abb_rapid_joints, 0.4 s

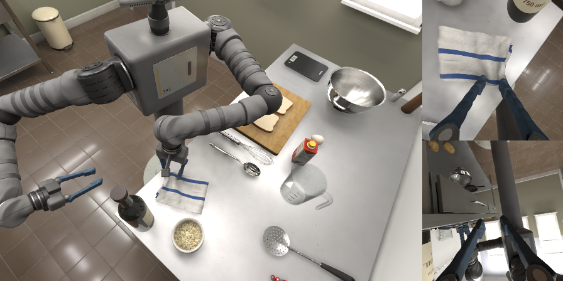R joints 116 129 -128 106 -92 126 -153, 150 -425 14, -4 92 -38, -100 -4 0, 38. L joints 88 -8 -91 103 -131 104 23, 326 -189 37, 7 -10 -99, -83 -56 0, 33. Camera 630 -335 815, -36 39 -85, 64 76 8
T_ROB_R: MoveAbsJ [115.5,129.4,-128.5,106.1,-91.6,126.5,-153.1], vmax, fine, tool0;
T_ROB_R: g_MoveTo 38.0;
T_ROB_L: MoveAbsJ [87.6,-8.1,-90.7,102.9,-131.1,104.2,22.7], vmax, fine, tool0;
T_ROB_L: g_MoveTo 32.6;

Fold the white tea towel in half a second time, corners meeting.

T_ROB_L: MoveAbsJ [85.2,-6.6,-92.3,106.1,-133.6,103.8,24.8], vmax, fine, tool0;
